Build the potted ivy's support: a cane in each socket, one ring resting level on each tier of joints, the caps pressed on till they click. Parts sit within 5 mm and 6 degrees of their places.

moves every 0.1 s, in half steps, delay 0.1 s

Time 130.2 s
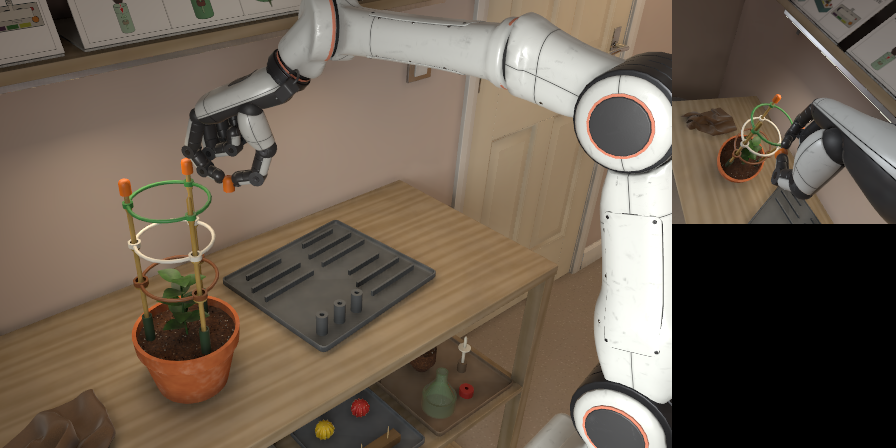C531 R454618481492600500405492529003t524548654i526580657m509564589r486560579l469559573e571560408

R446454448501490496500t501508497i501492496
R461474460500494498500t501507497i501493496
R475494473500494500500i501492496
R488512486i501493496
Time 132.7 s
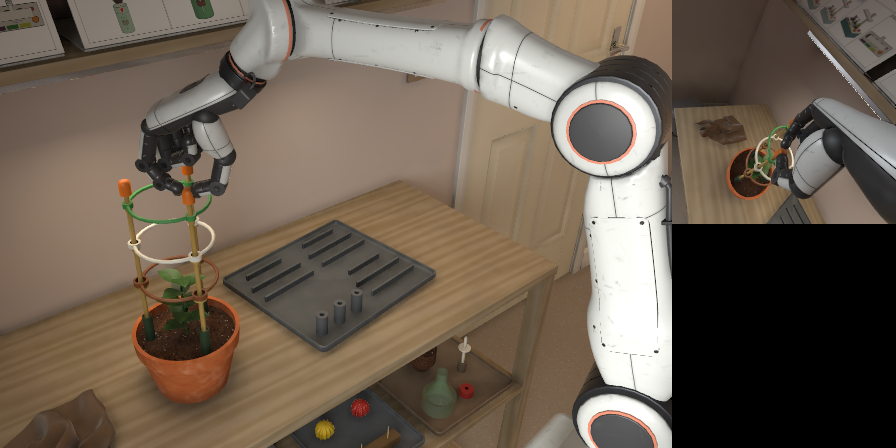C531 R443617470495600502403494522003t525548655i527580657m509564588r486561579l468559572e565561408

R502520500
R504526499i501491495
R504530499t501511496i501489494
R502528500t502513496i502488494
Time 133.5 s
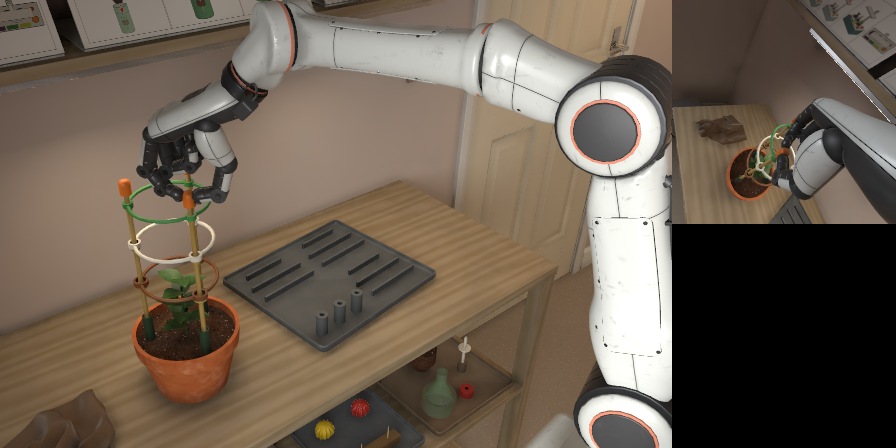C531 R443620470494600502403493522003t524548654i527580656m509564588r486561579l468559572e566561408

R502514500
R502504500
R502496500
R502490500500500500500
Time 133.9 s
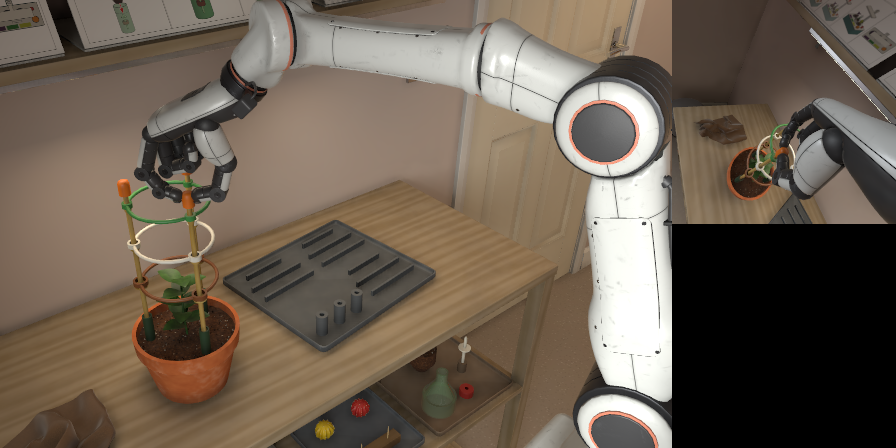C531 R443619470494600502403494522002t523548654i530580657m509564588r486561579l468559572e566561408

hold
R504494499
hold
hold
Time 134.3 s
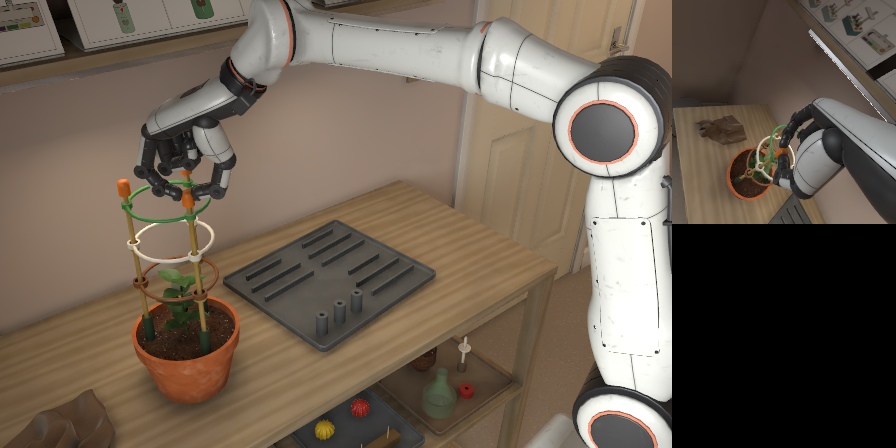C531 R443619470494600502403494522002t522549655i530580658m509564588r486561579l468559572e566561408

hold
R502494501
R502492500
R504494499
hold
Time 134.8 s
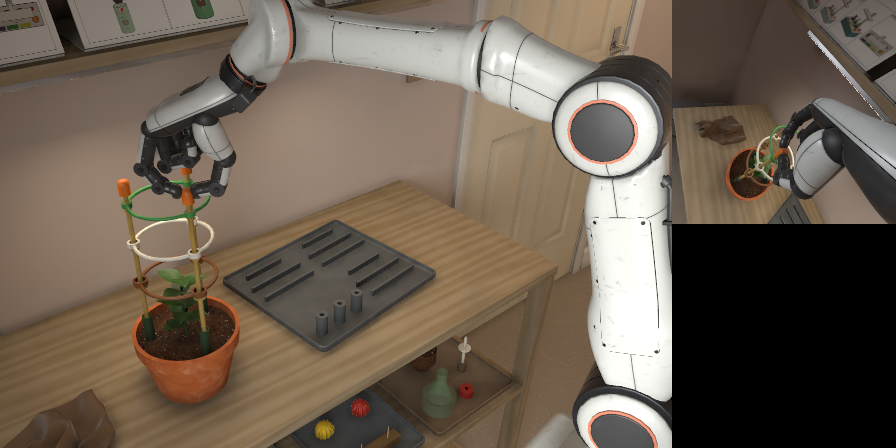C531 R443618470494600502403494522002t522549655i530580658m509564588r486561579l468559572e565561408

Rt505517492i499483490
hold
hold
hold
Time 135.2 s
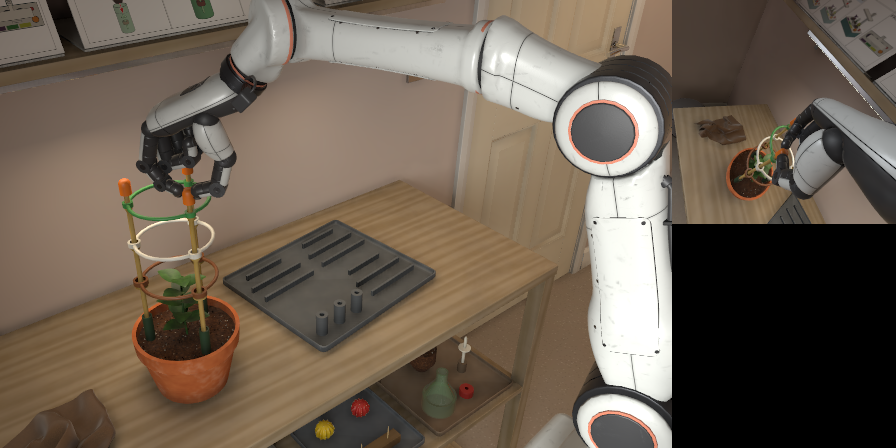C531 R443618470494600502403494522002t524548655i526580658m509564588r486561579l468559572e566561408

hold
R502500500t502512495i502489494
Rt501504498i501496498
Rt500499500i500501500
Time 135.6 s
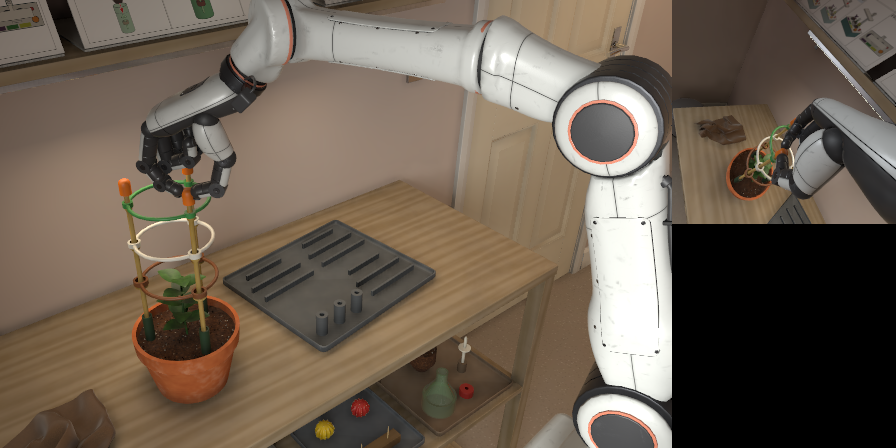C531 R443618470494600502403494522003t524548655i526580658m509564588r486561579l468559572e565561408

R504492499t500499500
R507476502t500498500i500502500
R510464506499504502500t500496500i499505500m500499503r500499502l500499502
R517474510495510505500t500492500i499511499m500499508r500500505
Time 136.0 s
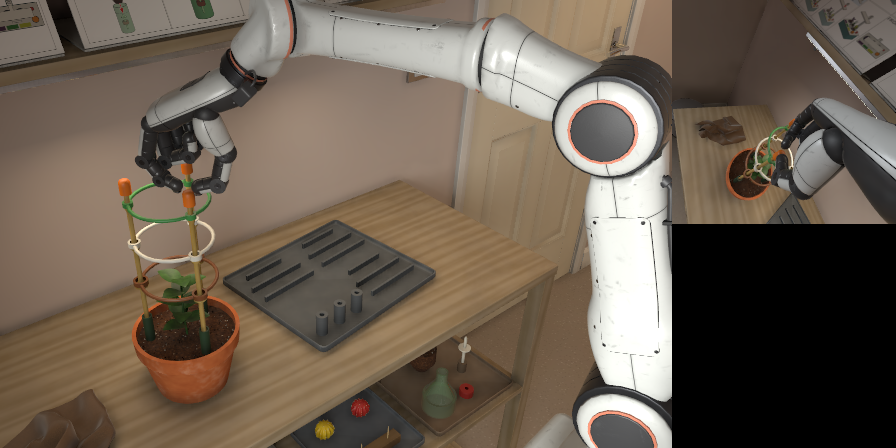C531 R443615470494600502403494522005t524546655i526582658m509564588r486561579l468559572e566561408

R526492514492516508500t499488500i498514499m499500510r500499506l501499506
R536508522490522511500t498485505i498516500m499500509r500495506l502497509
R542516529489528513500t496485514i497516511m500499508r500497507
R547518530487530516500t498486519i498517521m500499506r500500505l500500504
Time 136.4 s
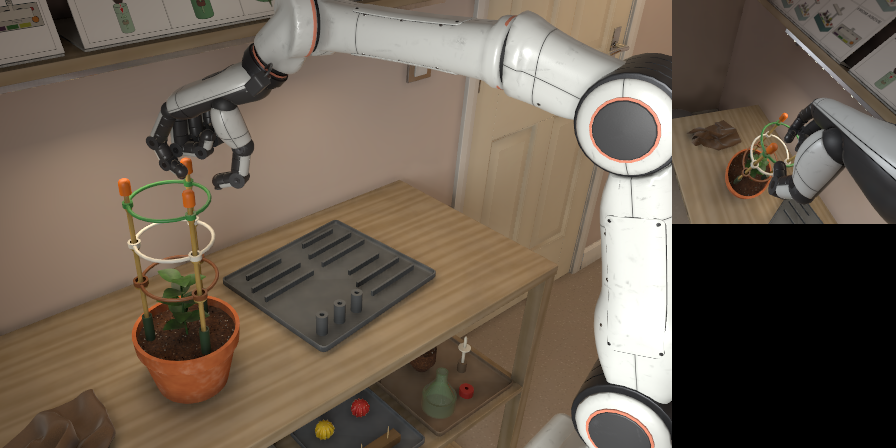C531 R449614474487599497407489536028t523532658i523599658m509563600r486557587l469556580e570560406

R546518528487530516500t502484515i499515517m500499504r500501505l500500503
R544518526487530516500t502484507i501510507r500500503
R541520525489530515500t500487502i500513502m500500501
R537524524489532515500t499493500r500499501
